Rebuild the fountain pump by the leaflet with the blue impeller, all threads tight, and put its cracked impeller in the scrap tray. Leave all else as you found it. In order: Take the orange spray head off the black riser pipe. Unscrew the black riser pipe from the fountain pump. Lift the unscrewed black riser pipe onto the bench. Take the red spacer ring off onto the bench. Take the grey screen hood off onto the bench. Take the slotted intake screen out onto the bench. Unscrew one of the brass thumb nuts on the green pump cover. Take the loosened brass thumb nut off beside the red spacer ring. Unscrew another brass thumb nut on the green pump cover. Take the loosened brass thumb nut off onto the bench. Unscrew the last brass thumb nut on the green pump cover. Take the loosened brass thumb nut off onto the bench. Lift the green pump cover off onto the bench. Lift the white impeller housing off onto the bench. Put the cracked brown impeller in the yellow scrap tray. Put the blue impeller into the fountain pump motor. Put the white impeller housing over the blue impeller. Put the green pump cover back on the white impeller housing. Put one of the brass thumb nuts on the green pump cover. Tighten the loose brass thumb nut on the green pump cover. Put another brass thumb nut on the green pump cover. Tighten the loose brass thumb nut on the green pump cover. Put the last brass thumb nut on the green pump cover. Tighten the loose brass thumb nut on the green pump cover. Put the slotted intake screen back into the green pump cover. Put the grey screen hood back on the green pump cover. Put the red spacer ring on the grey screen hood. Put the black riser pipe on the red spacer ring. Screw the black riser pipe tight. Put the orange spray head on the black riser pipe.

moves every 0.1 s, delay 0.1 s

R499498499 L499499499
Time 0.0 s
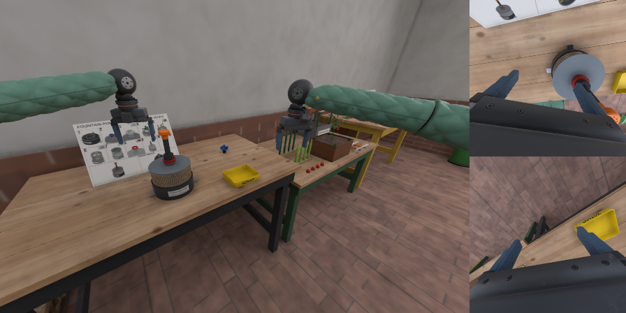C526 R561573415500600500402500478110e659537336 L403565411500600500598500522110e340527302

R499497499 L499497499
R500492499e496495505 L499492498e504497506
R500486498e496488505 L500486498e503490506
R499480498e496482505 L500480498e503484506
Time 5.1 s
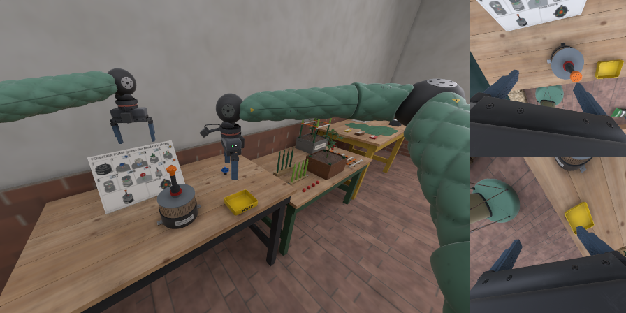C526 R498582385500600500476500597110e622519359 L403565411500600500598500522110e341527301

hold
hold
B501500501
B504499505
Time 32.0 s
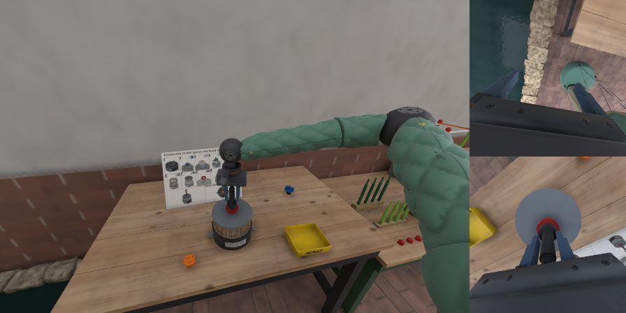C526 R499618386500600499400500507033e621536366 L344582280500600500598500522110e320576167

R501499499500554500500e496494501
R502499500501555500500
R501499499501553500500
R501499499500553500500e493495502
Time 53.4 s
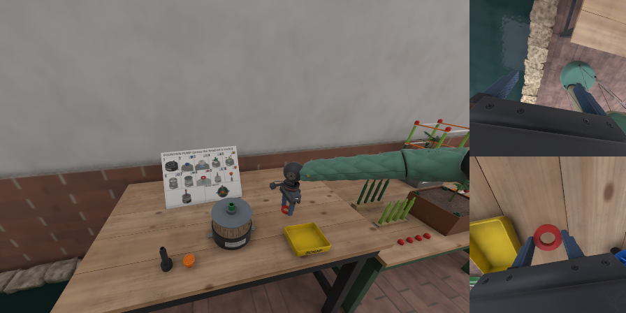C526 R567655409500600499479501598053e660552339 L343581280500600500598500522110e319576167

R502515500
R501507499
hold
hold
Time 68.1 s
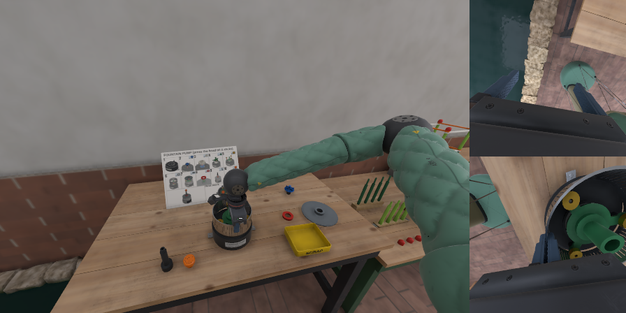C526 R503635366500600499479501598003e623542366 L344582280500600500598500522110e320575167

R501449499e505476492
R500449500e502476493
R496449501e497477495
R489452502e489478499
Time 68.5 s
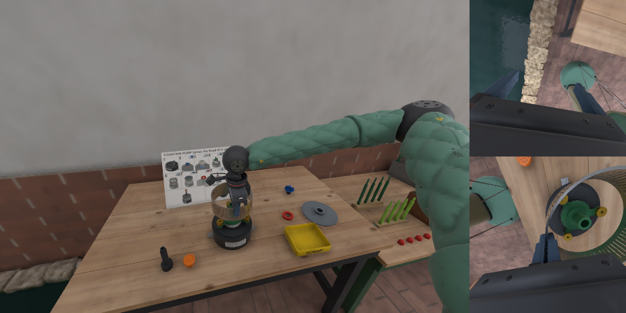C526 R503613366500600499479501598003e626532363 L344582280500600500598500522110e319576167

R475465504e474482508
R462478507e460487516
R455494508e452494521
R454508508e449502522
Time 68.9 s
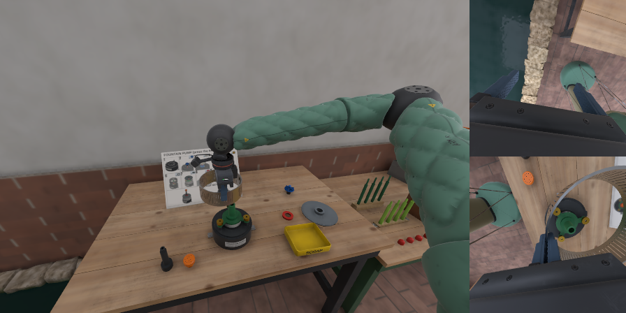C526 R490600368500600499479501598003e616523365 L344581281500600500598500522110e319575167

R456518507e450508521
R459523506e452513519
R462527506e454516517
R464531506e455517515
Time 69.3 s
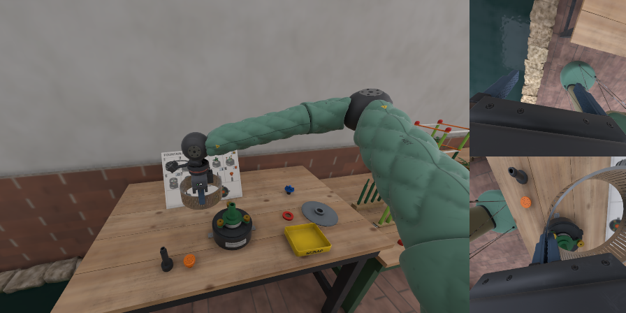C526 R472608371501600499479501598003e596525373 L344582280500600500598500522110e320575167

R466536505e457521514
R470539505e460524512
R475541504e465525510
R480544503e469528509
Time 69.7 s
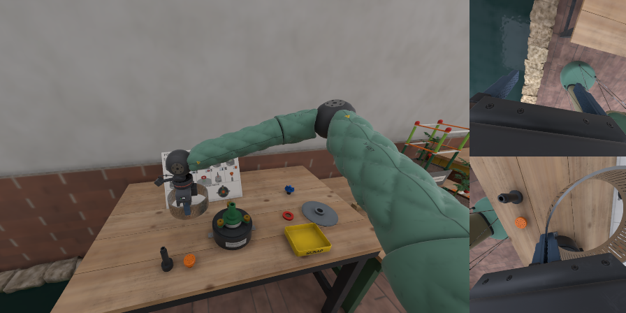C526 R456626374501600499479501598003e579533379 L344582280500600500598500522110e320575167

R487545502e476531508
R494541501e482526505
R498530500
R500518500
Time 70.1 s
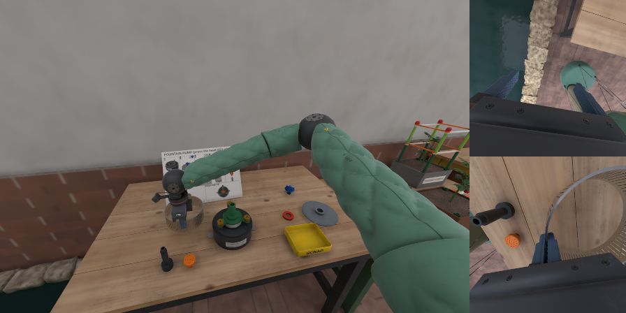C526 R450645375500600499479501598003e569544381 L345581280500600500598500522110e320575167

R501507500
R502503499
hold
hold
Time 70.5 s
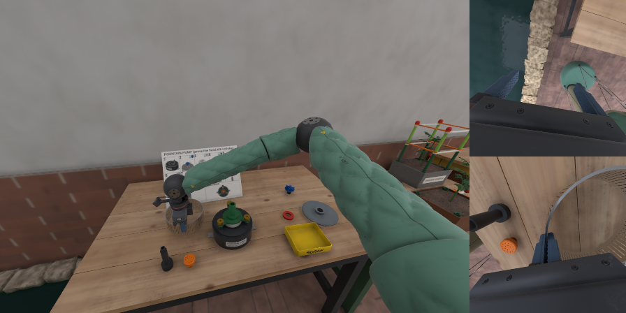C526 R450648375500600499479501598003e568547382 L345581280500600500598500522110e320575167

hold
R501507499
R501515499
R501516499
R501511500
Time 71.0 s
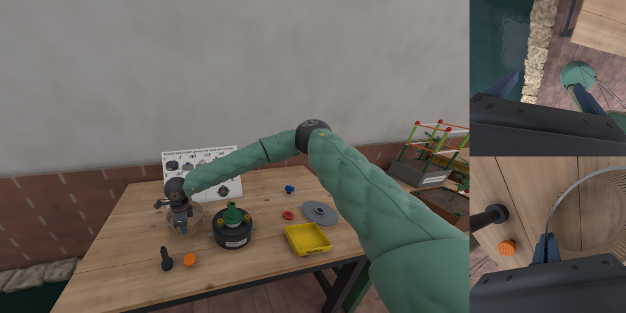C526 R450652375500600499479501598003e567549382 L345581280500600500598500522110e320575167

R501505499
hold
R501499499
hold
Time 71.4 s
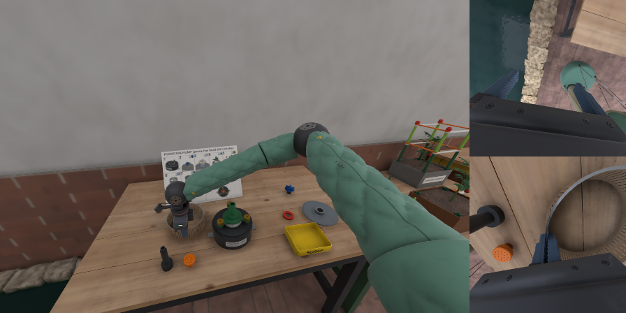C526 R450656375500600500479500598003e567551383 L345581280500600500598500522110e320575167

R501499500500500500527
hold
hold
hold
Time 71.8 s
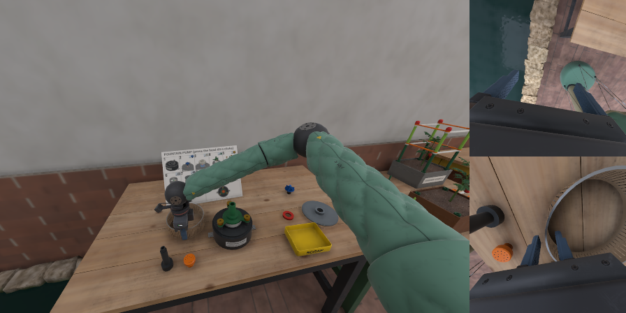C526 R450656375500600500479500598030e566551383 L345581280500600500598500522110e320575167

R501496499
R501485499
R502473500500502500500
R508467502500510500500e507483498
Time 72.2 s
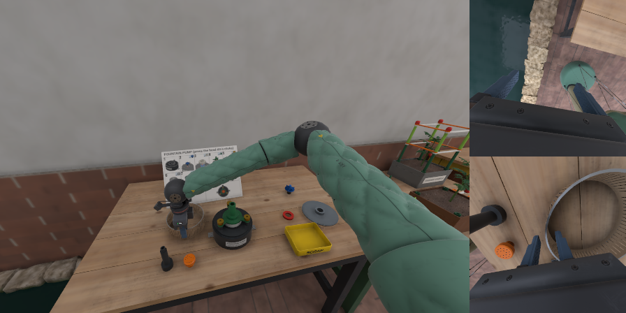C526 R450652375500600500480500598030e567550382 L345581280500600500598500522110e320575167

R514466506500520500510e513481497
R518471509500533500500e516485497
R521478511500543500500e517486496
R523481512500547500500e518488496
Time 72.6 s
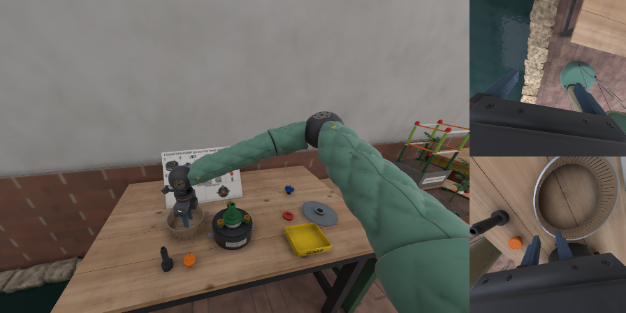C526 R456640378500600500518500598030e574542381 L345582280500600500598500522110e320576167

R523483512500548500500e518490496
R524484512500549500500e518488495
R525485512500549500500e517487494
R525485513500548500500
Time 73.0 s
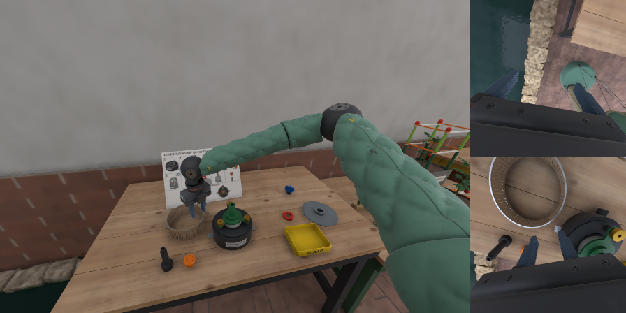C526 R466633384500600500580500560040e584536378 L344582280500600500598500522110e320575167

R524486513500547500500
R525487513500549500500
R526488513500549500500e516488493
R526490513500547500500
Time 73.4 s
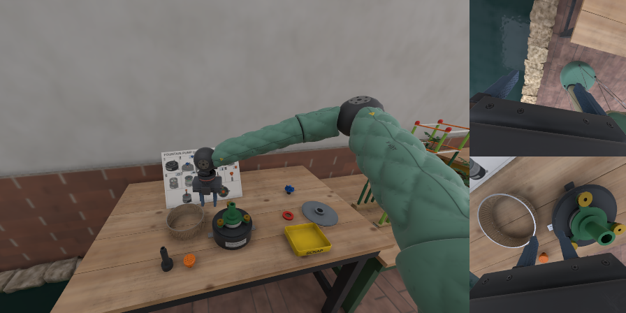C526 R476627390499600500600501491040e594530375 L344581280500600500598500522110e320575167

R527491514500548500500
R527493513500548500500
R527496514500548499500e512493494
R526502514500546499500e509494495
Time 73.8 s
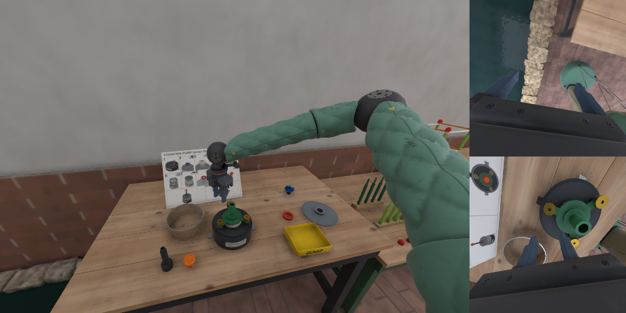C526 R487625396500600500567501426040e603526371 L344581280500600500598500522110e320575167

R524509512500542500500e508500497
R517521508500528500500
R508530504500512500500
R503528501500504500500
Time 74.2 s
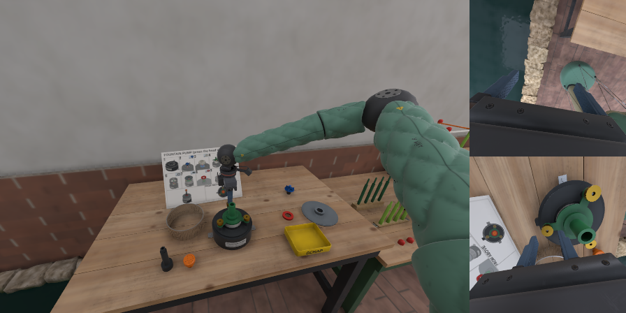C526 R495629401500600500524500403040e608525369 L344581280500600500598500522110e320575167

R501518499
R501507499
R502502498
hold
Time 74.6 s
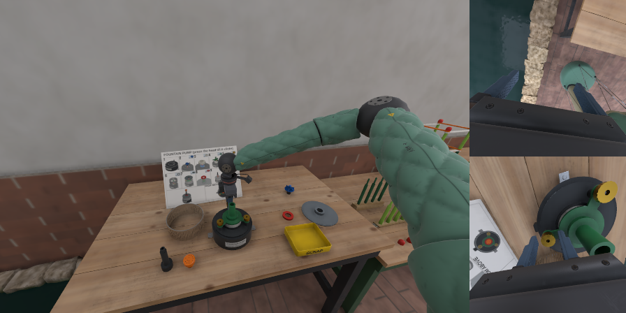C526 R496639401500600500520500402040e607530371 L344581280500600500598500522110e320575166

hold
hold
hold
hold
R500498499
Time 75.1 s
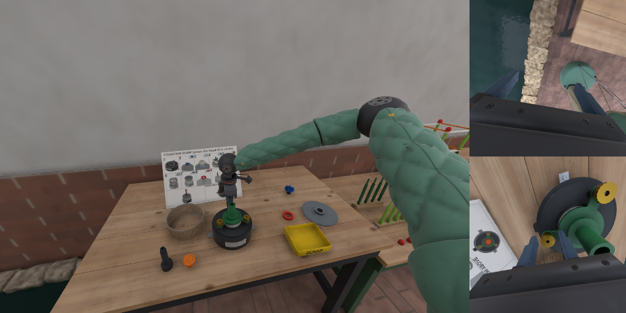C526 R496639401500600500520500402040e607530371 L344581280500600500598500522110e320575167

hold
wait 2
R501499500500501500460
hold
hold
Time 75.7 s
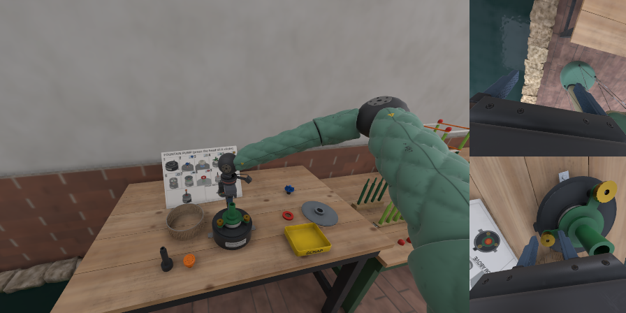C526 R496639401500600500520500402040e607530371 L344581280500600500598500522110e320575167

hold
hold
hold
R501499500500487500500
R501499500500466500500e499504502
